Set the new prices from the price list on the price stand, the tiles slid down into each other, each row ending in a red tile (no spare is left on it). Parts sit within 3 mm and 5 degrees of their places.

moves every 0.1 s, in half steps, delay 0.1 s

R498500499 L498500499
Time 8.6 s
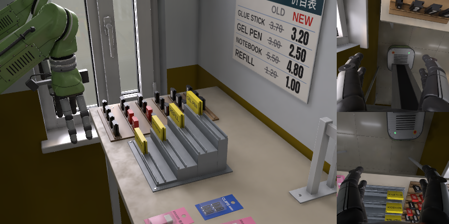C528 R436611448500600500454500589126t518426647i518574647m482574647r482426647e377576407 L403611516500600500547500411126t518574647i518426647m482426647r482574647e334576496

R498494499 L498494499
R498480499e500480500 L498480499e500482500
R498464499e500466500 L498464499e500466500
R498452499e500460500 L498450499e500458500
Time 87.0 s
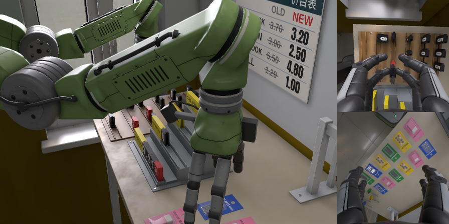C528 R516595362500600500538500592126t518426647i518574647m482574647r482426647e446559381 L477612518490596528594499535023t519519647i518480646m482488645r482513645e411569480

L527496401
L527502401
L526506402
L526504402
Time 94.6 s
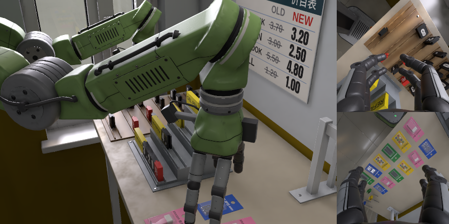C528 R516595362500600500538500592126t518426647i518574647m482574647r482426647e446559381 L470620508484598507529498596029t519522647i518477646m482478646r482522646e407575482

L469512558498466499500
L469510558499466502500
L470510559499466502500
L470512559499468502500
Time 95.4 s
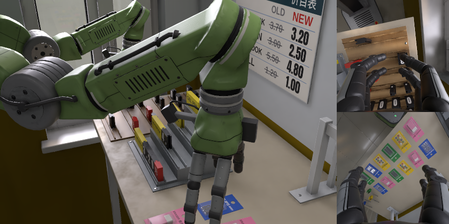C528 R516595362500600500538500592126t518426647i518574647m482574647r482426647e446559381 L459625531482598496483501599029t519522647i518477646m482478646r482522646e405576492

L484520532502482501500
L488522521502488501500
L493522510500494500500
L496520502
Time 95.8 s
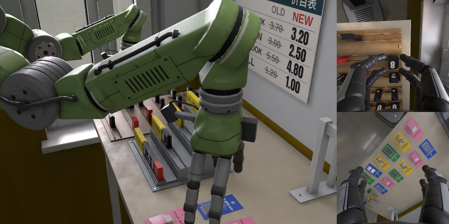C528 R516594362500600500538500592126t518426647i518574647m482574647r482426647e446559381 L456631537481598494470500596029t519522647i518477646m482478646r482522646e405577496

L497514501
hold
hold
hold
hold
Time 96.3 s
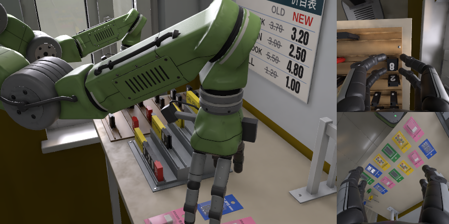C528 R516594362500600500538500592126t518426647i518574647m482574647r482426647e446559381 L456632537481598494470500596029t519522647i518477646m482478646r482522646e405578496

hold
L498502499t500506500i500495500m500494500r500506500
L498504499496498499500i500494500r500507500
L498506499
L497508501497498501500
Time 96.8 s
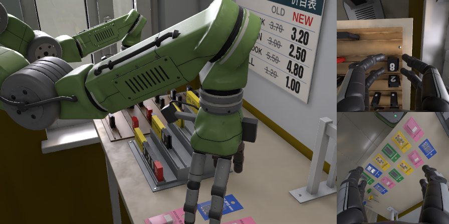C528 R516594362500600500538500592126t518426647i518574647m482574647r482426647e446559381 L456634537482598492469502595039t519528647i518472646m482473646r482528646e405577497

L497510501
L498510499
L497510498
L497510501
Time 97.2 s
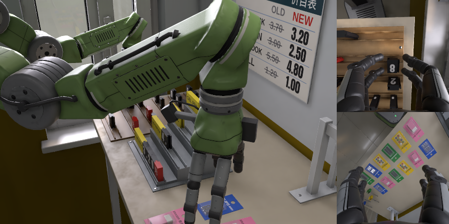C528 R516594362500600500538500592126t518426647i518574647m482574647r482426647e446559381 L456636537481598491469502595041t519528647i518472646m482472646r482529646e405578497

L497510501
L498510499
L498510499
L498508499
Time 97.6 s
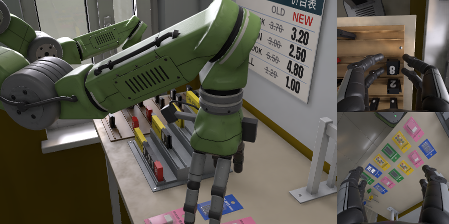C528 R516594362500600500538500592126t518426647i518574647m482574647r482426647e446559381 L456639537481598491469502595041t519528647i518472646m482472646r482529646e405578497

L497508501
L497510501
L497510501
L497506498
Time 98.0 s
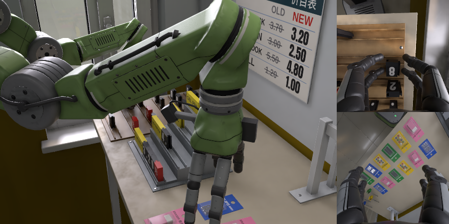C528 R516594362500600500538500592126t518426647i518574647m482574647r482426647e446559381 L456641537481598491469502595041t519528647i518472646m482472646r482529646e405578497

hold
hold
L497500501m500505500r500501500
Lm500509501r500491500
Lm500509501r500492502
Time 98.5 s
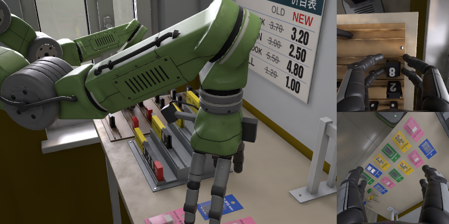C528 R516595362500600500538500592126t518426647i518574647m482574647r482426647e446559381 L456641537481598492469502595041t519528647i518472646m482474646r482529646e405578497

Lm500510500
Lm500511499
Lm500512498
Lm500512498
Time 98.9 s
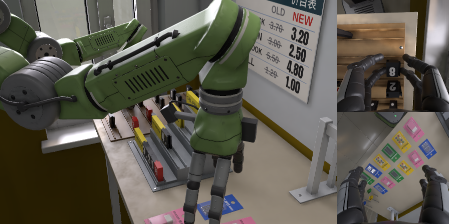C528 R516594362500600500538500592126t518426647i518574647m482574647r482426647e447559381 L456641537481598492469502595041t519528647i518472646m482480648r482525648e405578497

Lr500495500
hold
Lm500510497
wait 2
L497500501
L497494501
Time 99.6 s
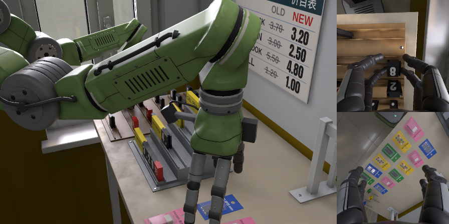C528 R516595362500600500538500592126t518426647i518574647m482574647r482426647e447559381 L456640537481598492469502595041t519528647i518472646m482481649r482526649e405578497

L496486499r500494499
L496480499498502499500m500508498r500492498
L493484500498508499500
L491490499499512497500
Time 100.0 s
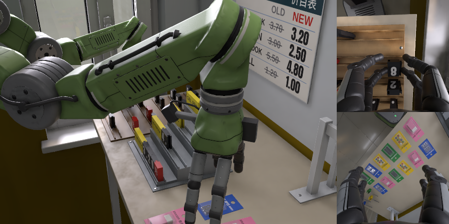C528 R516595362500600500538500592126t518426647i518574647m482574647r482426647e446559381 L456638537482598491470503595041t519528647i518472646m482482649r482527649e405578497

L488496497498518496500
L485498497496524495500
L483500496496528495500
L483500496497532493500
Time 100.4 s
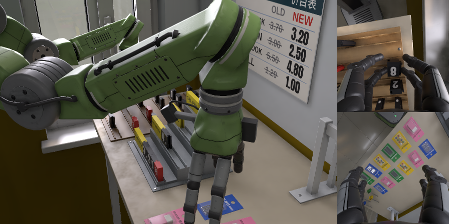C528 R516594362500600500538500592126t518426647i518574647m482574647r482426647e446559381 L453637536483598492485505599041t519528647i518472646m482482649r482527649e401580495

L482500498497534493500
L481500497497534493500
L482500495497534493500
L483500493497534493500
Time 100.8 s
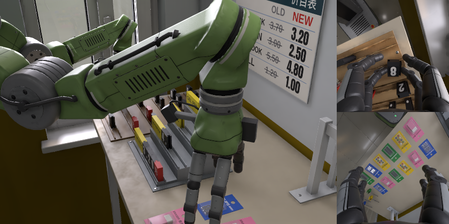C528 R516594362500600500538500592126t518426647i518574647m482574647r482426647e446559381 L450637536487599494511507599041t519528647i518472646m482482649r482527649e397582492

L484500495497532493500
L484502495496532495500
L485500497499534494500
L483500496499534494500
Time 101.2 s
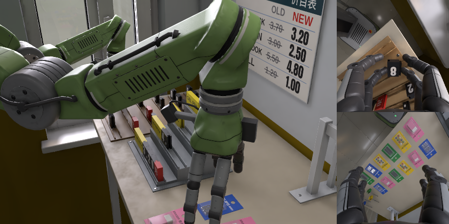C528 R516594362500600500538500592126t518426647i518574647m482574647r482426647e447559381 L447638535490599495536509593041t519528647i518471646m482482649r482527649e393584490

L484500495499534494500
L484498495499534494500
L484500495499534494500
L486500496499534494500
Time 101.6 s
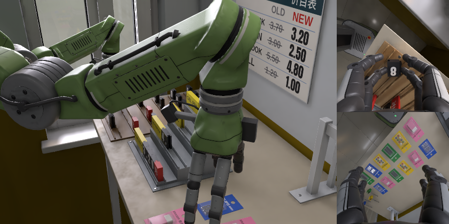C528 R516594362500600500538500592126t518426647i518574647m482574647r482426647e447559381 L444638534493600496559507580041t519528647i518471646m482482649r482527649e389585487

L486500496499532494500
L486500493499532494500
L486500493502534494500
L487500494502534494500
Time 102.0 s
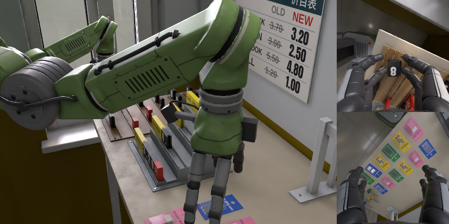C528 R516594362500600500538500592126t518426647i518574647m482574647r482426647e447559381 L442638533496600497578505563041t519528647i518471646m482482649r482527649e385586484

L487500494501532496500
L487498494502530497500
L491498496502524497500
L493500496499518497500
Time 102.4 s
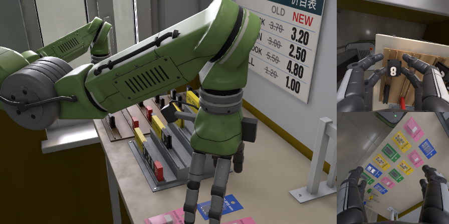C528 R516594362500600500538500592126t518426647i518574647m482574647r482426647e447559381 L440638531499600499590501543041t519528647i518471646m482482649r482527649e382587482

L495504497498512499500
L496506499500506500500
L496508499
L498508499
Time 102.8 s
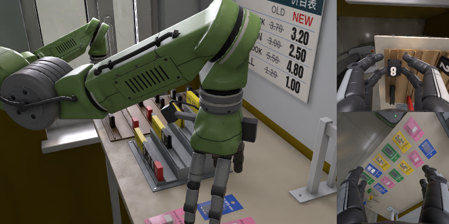C528 R516594362500600500538500592126t518426647i518574647m482574647r482426647e447559381 L439639531500600499593501536041t519528647i518471646m482482649r482527649e381587482

hold
hold
hold
L497500501
L497502501
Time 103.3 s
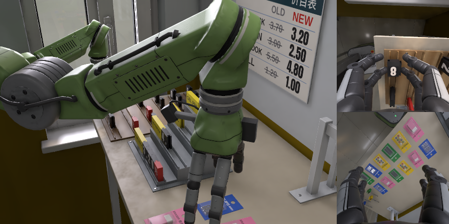C528 R516594362500600500538500592126t518426647i518574647m482574647r482426647e447559381 L439640531500600499593501536041t519528647i518471646m482482649r482527649e381587481

L497504501
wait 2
L498498499
hold
Lm500504499r500496499
